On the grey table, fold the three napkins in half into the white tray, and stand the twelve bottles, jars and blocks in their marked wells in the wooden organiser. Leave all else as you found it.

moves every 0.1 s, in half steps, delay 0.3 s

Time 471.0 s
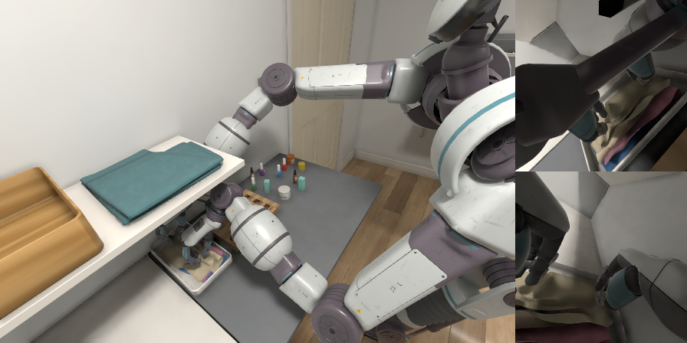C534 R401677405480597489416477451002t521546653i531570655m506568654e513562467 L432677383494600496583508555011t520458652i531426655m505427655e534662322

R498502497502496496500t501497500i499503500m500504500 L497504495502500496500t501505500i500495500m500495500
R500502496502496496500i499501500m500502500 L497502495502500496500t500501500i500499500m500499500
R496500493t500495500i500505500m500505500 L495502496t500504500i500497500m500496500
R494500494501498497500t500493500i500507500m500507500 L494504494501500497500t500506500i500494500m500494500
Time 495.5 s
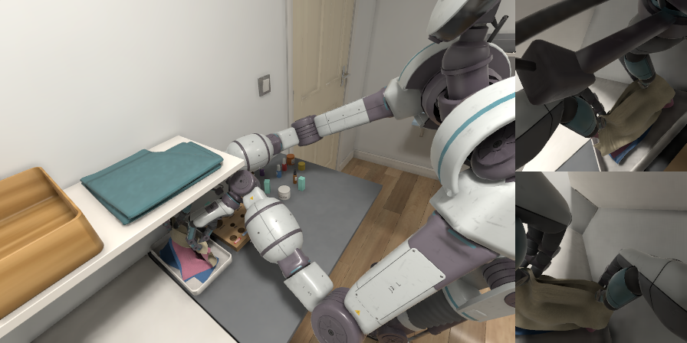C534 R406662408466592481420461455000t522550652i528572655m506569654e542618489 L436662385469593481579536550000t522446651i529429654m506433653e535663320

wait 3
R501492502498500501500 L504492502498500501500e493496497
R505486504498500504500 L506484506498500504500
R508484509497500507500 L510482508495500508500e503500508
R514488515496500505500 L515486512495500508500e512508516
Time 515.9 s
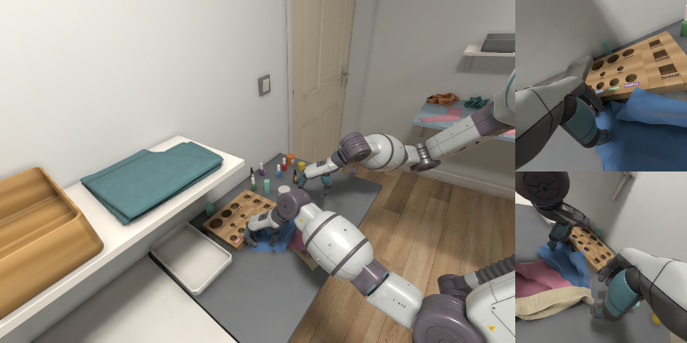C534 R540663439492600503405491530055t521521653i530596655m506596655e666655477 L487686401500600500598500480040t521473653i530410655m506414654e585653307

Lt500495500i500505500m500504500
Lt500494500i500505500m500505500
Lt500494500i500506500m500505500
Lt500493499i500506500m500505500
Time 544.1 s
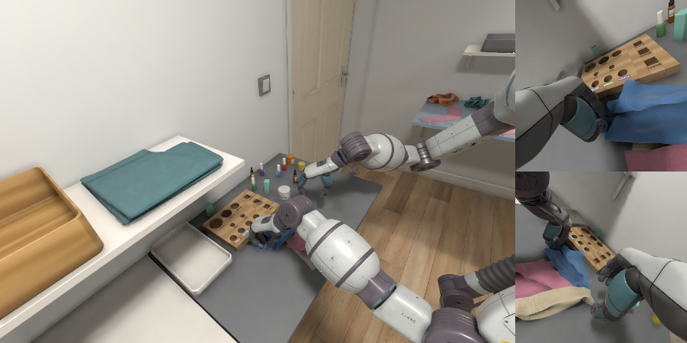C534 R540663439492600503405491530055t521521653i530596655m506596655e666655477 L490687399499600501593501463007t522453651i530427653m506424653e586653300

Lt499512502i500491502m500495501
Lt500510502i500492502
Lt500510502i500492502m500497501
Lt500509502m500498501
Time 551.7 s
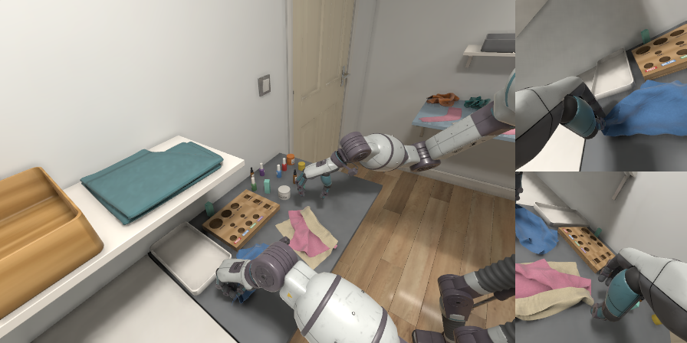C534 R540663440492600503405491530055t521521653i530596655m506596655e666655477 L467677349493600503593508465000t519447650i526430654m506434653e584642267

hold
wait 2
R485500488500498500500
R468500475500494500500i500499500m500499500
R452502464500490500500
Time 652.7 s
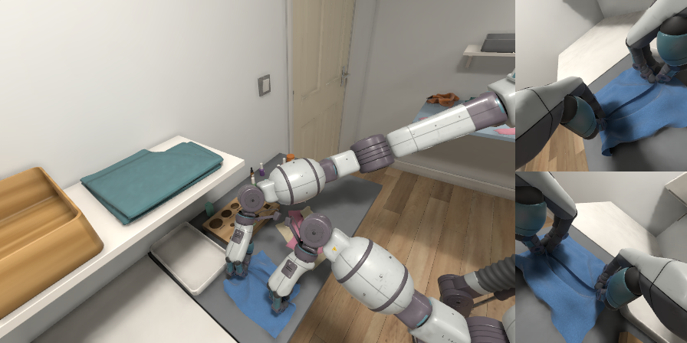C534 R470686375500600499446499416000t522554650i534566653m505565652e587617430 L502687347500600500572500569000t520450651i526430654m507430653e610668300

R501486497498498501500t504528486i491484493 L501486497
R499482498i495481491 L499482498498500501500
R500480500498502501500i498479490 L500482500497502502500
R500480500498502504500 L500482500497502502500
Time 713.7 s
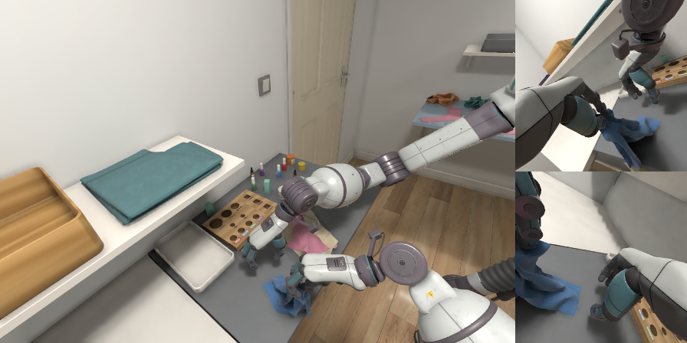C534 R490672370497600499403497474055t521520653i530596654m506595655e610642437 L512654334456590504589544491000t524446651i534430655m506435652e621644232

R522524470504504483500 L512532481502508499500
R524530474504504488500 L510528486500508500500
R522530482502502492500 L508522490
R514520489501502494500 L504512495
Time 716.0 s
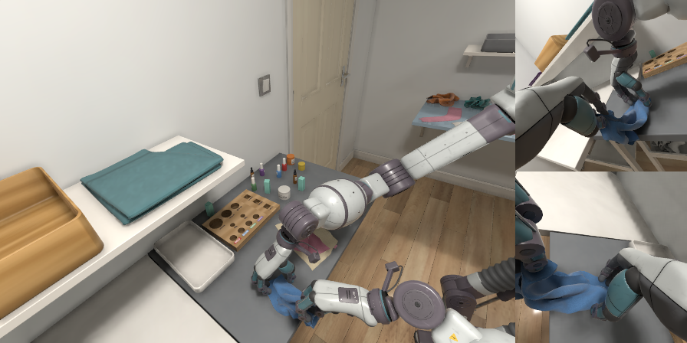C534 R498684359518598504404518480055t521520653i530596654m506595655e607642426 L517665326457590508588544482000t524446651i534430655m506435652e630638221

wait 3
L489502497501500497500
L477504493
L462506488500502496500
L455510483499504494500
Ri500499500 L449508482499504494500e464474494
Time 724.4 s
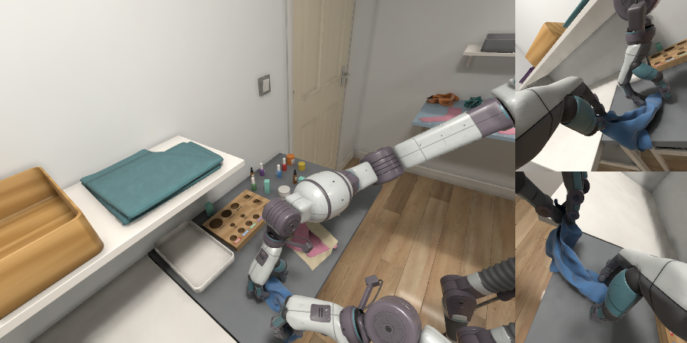C534 R494684358520597513418524448055t521520653i530595654m506596654e597630429 L503664317464593509590537479000t522448653i530429656m506433654e620627217

L503490486
R500506500
hold
Ri499503501 L498500501
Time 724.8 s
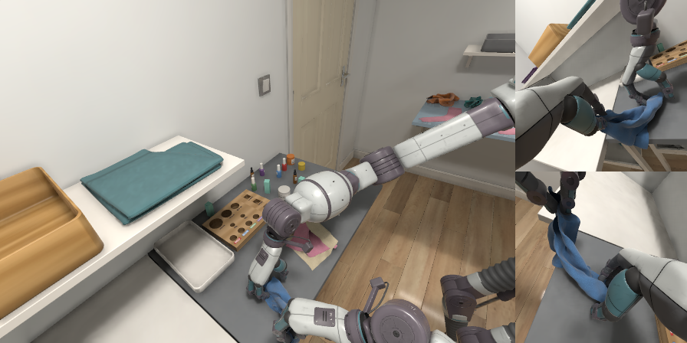C534 R494684358520597513418524448055t521520653i530595654m506596654e597630429 L504661313464593509590537479000t522448653i530429656m506433654e621623213

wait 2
L499500498
L500494493
Ri500504500 L502488485
R499504503 L505484481
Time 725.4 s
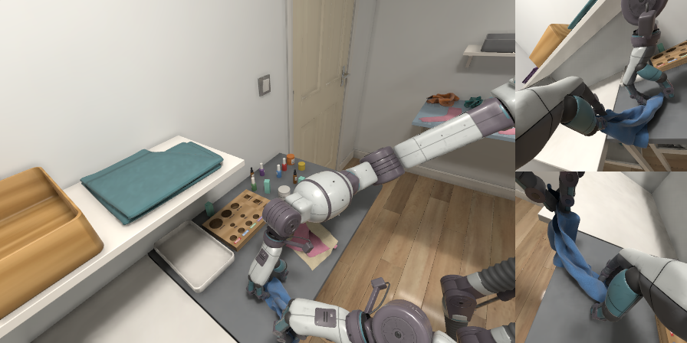C534 R494684358520597513418524448055t521520653i529595655m506596654e597630429 L504661313464593509590537479000t522448653i530429656m506433654e621623213

L506486482
L501490490
Ri500504500
hold
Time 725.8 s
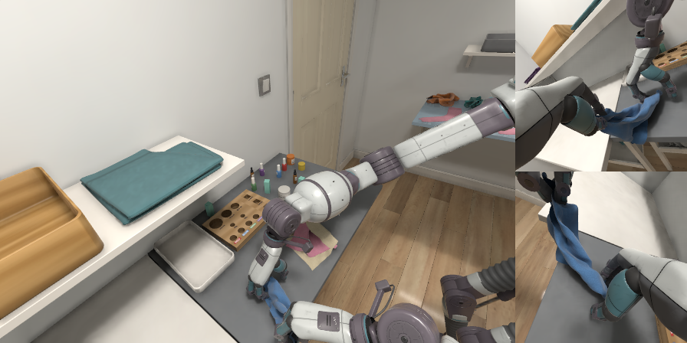C534 R494684358520597513418524448055t521520653i530595655m506596654e597630429 L505658310464593509590537479000t522448653i530429656m506433654e622619210

R500506500 L500502500
hold
R501504502i500504501
hold
R498506501
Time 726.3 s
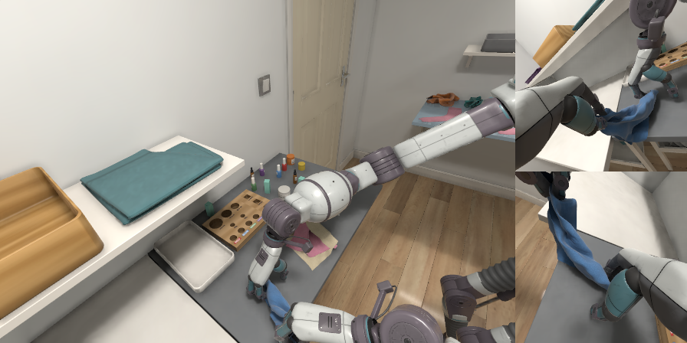C534 R494684358520597513418524448055t521520653i530595654m506596654e597630429 L505658310464593509590537479000t522448653i530429656m506433654e622618210

R498506501
L498498501t500494498i500508497m500501500
L494488501501498502500t501489496i499511496m500503499
L489476505501496506500t501488496
L484466508501494509500
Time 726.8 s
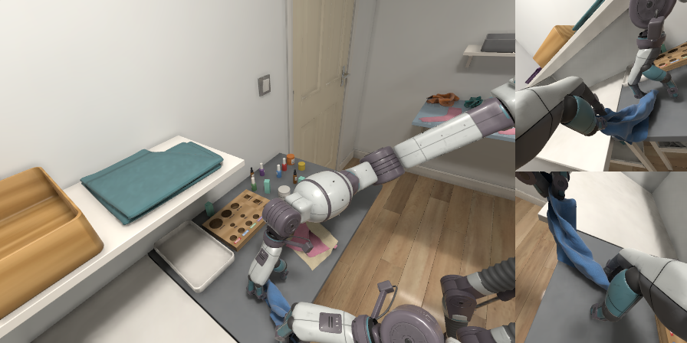C534 R494684358520597513418524448055t521520653i530595655m506596654e597630429 L505658310464593509590537479000t522448653i530429655m506433654e622618209

L481460512502492511500
L480458513503492512500i500512496m500503499e489518516
L481460514503492512500e487520520
Ri500505500 L477460516502490511500
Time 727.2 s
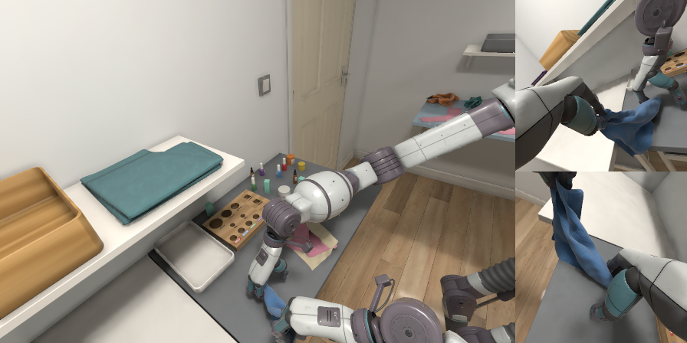C534 R494684358520597513418524448055t521520653i530595655m506596654e597630429 L502651311458590508589543483000t521447652i529429655m506433654e621622212

L476460517500488512500
L476462522500488512500
L479468520500490512500
L483474515501492509500
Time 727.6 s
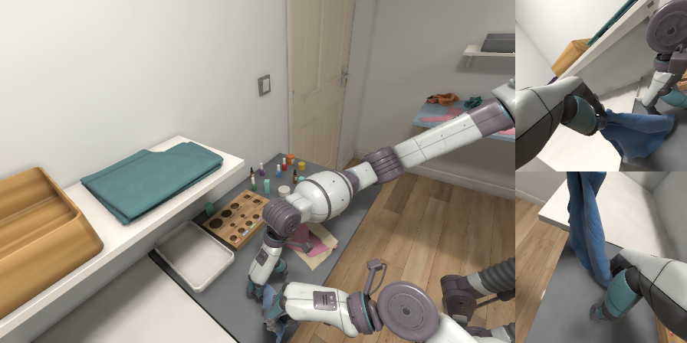C534 R494684358520597513418524448055t521520653i530595655m506596654e597630429 L497642314450587506586550490000t522447653i530430656m505434654e618627218

L490486511501496506500
L494494506500498504500
R500504500
L499500498
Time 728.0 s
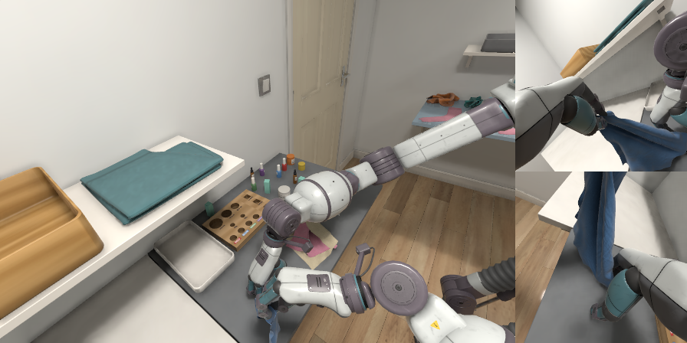C534 R494684358520597513418524448055t521520653i530596654m506596654e597630429 L494636317445583504583555495000t522447653i530430656m505434654e615633224

hold
hold
hold
hold
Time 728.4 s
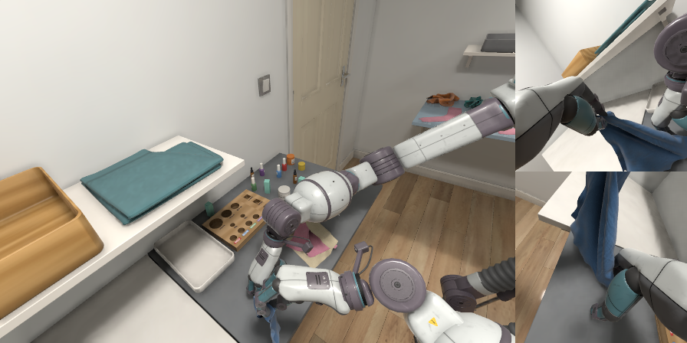C534 R494684358520597513418524448055t521520653i530596654m506596654e597630429 L493636318444583503583556495000t522447653i530430656m505434654e615634225

Ri500503500
hold
hold
Ri500503501 L500500500
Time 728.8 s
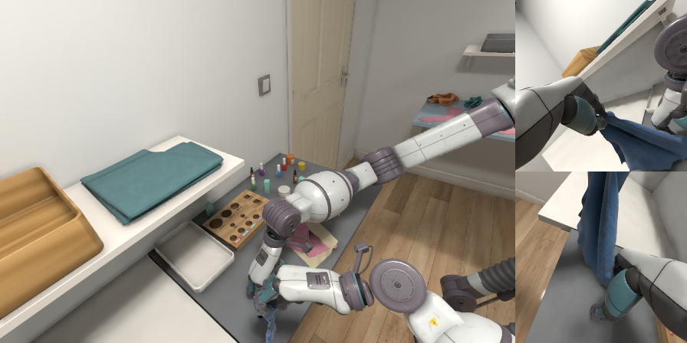C534 R494684358520597513418524448055t521520653i530596654m506596654e597630429 L493636318444583503583556495000t522447653i530430656m505434654e615634225

hold
hold
R501506502
hold
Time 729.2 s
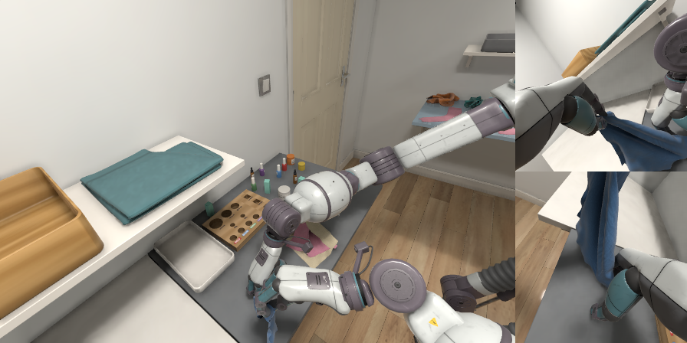C534 R494684358520597513418524448055t521520653i530596655m506596654e597630429 L493636318444583503583556495000t522447653i530430656m505434654e615634225

Ri500503500
hold
R500504500
Ri500502500
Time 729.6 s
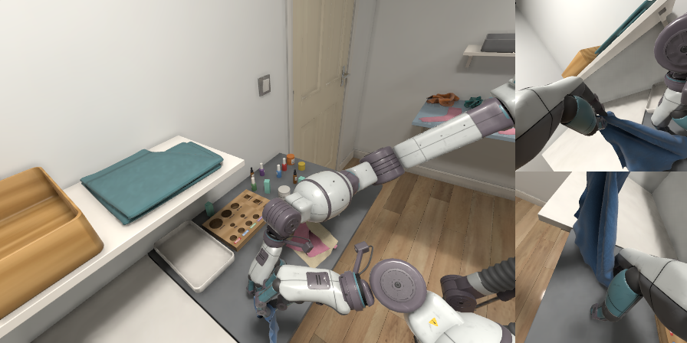C534 R494684358520597513418524448055t521520653i530596655m506596654e597630429 L493636318444583503583556495000t522447653i530430656m505434654e615634225

R500506500
hold
R501504502
hold
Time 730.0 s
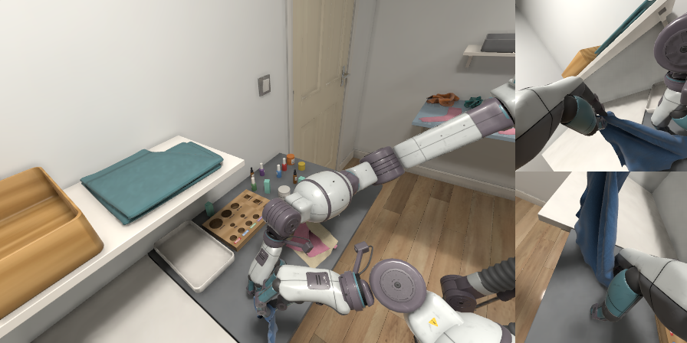C534 R494684358520597513418524448055t521520653i530596654m506596654e597630429 L493636318444583503583556495000t522447653i530430656m505434654e615634225

hold
R500506500
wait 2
R501504502
R499500503500500500500i500502501
R497488507498500504500 L498500501500498500500
R493476511495502508500 L499498503
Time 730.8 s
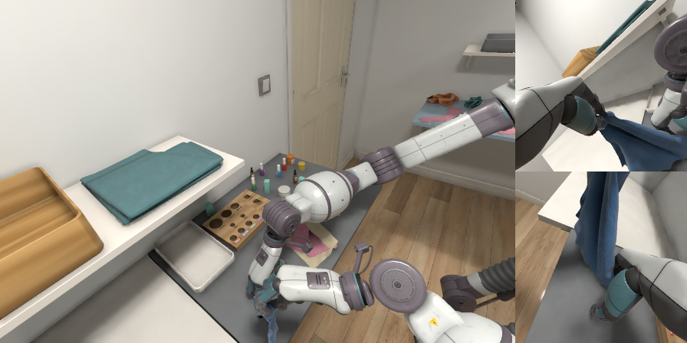C534 R494684358520597513418524448055t521520653i530596654m506596654e597630429 L493636318444583503583556495000t522447653i530430656m505434654e615634225

R489466516491504512500i500499500 L501496506500496500500
R484464519491504515500i500498499 L502492511499494503500
R480468524490504518500 L500490514499490506500
R476472529488502519500 L499486517499486506500
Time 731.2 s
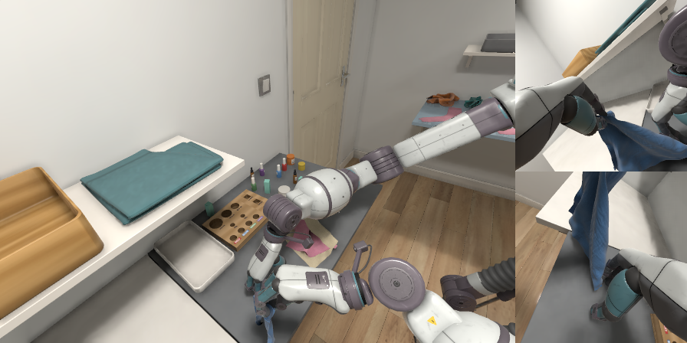C534 R492679360515598509416517448056t521520653i530598655m506596654e599631433 L493635318444583503583556497000t522447653i530430656m505434654e614635226

R471478537488500519500 L499480522498482508500
R464482541490500518500 L501474528499482510500
R462486542490500518500 L498470532499482510500e472532562
R466486540488500519500 L498466532499480510500e467528565
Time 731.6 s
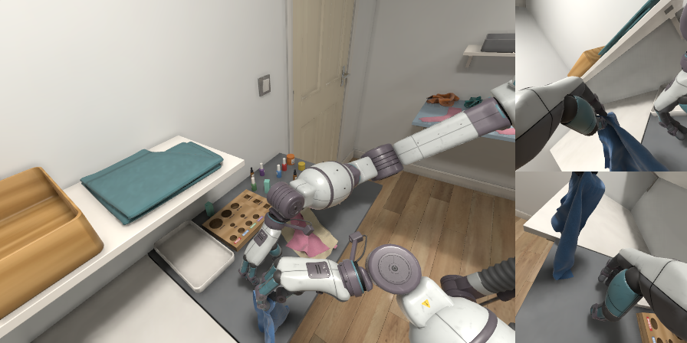C534 R487673365501600501414502449055t521520653i530596654m506596654e603632440 L493632321440580497580560504000t522447653i530430656m505434654e612641234

R471484537488500519500 L499466533496480509500
R476484534488498519500 L500466535496480509500
R480482529487496520500 L499462536496480512500
R482482525487494520500 L499464536496480512500t501488496
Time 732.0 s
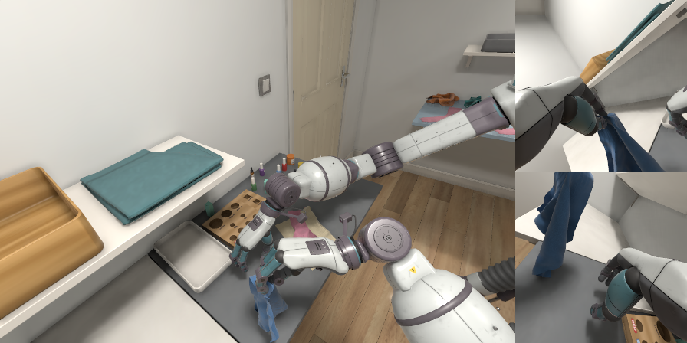C534 R479670374488599493415487449055t521520653i530596654m506596654e606634445 L493625327436576488574565514000t522447653i530430656m505434654e605647248

R488486522488492519500 L499466536496482509500
R492488514489494516500 L497470530496484509500e469504557
R495490510491496512500 L499476522498488508500m501504498e476500541
R497492507495498508500 L500486514499492506500
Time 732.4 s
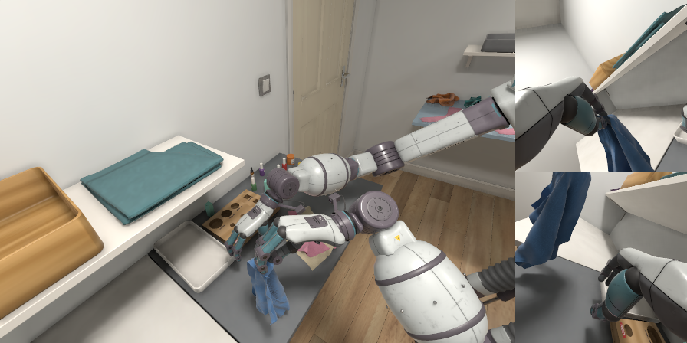C534 R474666379475595484420470447055t521520653i530596654m506596654e610636449 L492617334433570477567571523000t522447653i530430656m505434654e598651263

R499496503498498504500
hold
L500500500
hold
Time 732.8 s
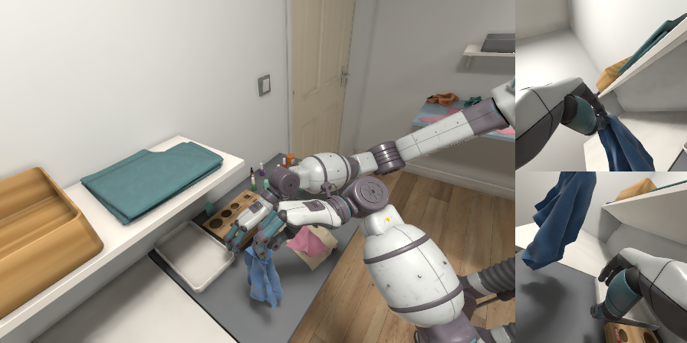C534 R473664380470593479424463447055t521520653i530596654m506596654e612637451 L492614337432567472562574526000t522447653i530430656m506433654e595652269

hold
hold
hold
hold
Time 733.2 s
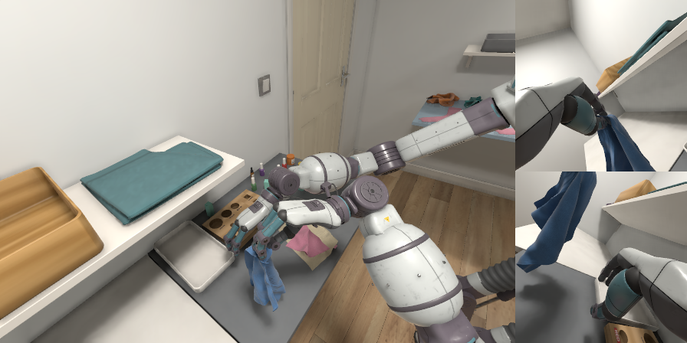C534 R473664380469593479424463447055t521520653i530596654m506596654e612637451 L492614337432567472562574526000t522447653i530430656m506433654e595652269

hold
hold
hold
hold
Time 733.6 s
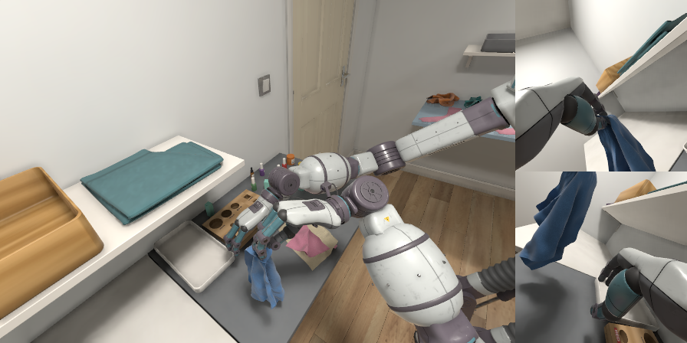C534 R473664380469593479424463447055t521520653i530596654m506596654e612637451 L492614337432567472562574526000t522447653i530430656m506433654e595652269

hold
hold
hold
hold
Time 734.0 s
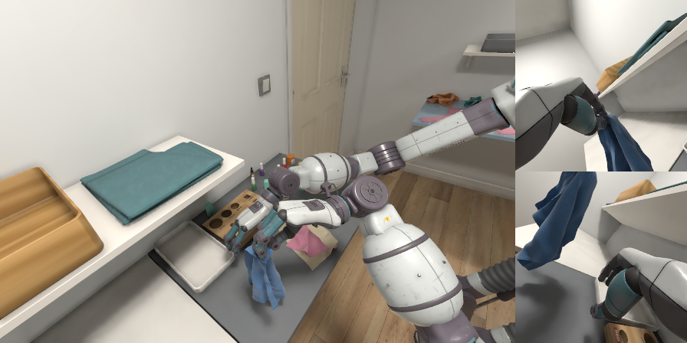C534 R473664380469593479424463447055t521520653i530596654m506596654e612637451 L492614337432567472562574526000t522447653i530430656m506433654e595652269

hold
hold
hold
hold
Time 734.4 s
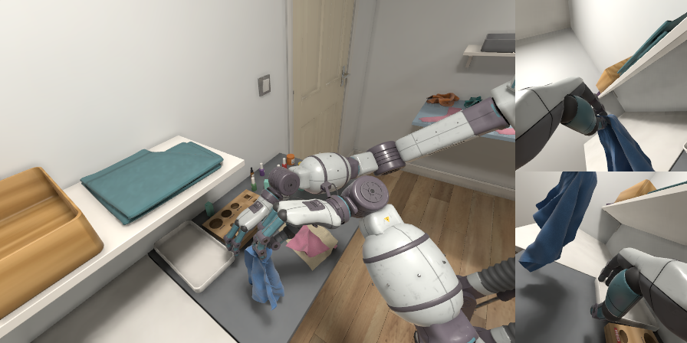C534 R473664380469593479424463447055t521520653i530596654m506596654e612637451 L492614337432567472562574526000t522447653i530430656m506433654e595652269

hold
hold
hold
hold
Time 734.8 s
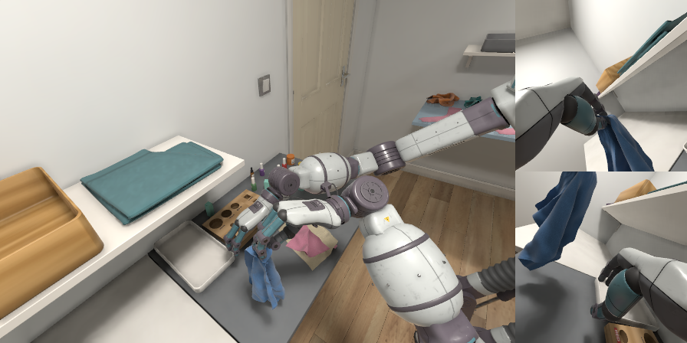C534 R473664380469593479424463447055t521520653i530596654m506596654e612637451 L492614337432567472562574526000t522447653i530430656m506433654e595652269

hold
hold
hold
hold
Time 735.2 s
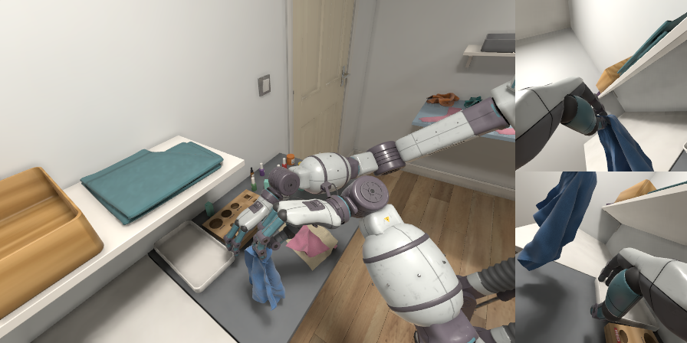C534 R473664380469593479424463447055t521520653i530596654m506596654e612637451 L492614337432567472562574526000t522447653i530430656m506433654e595652269

hold
R501498502495500496500 L500498500500506496500
R504496502493502493500t500501500i500499500m500499500 L500496500500512493500
R505492504488502488500t501504500i500498500e497492507 L501494502502518492500
R508490505486502485500t500501500i500499500 L501494502503522489500
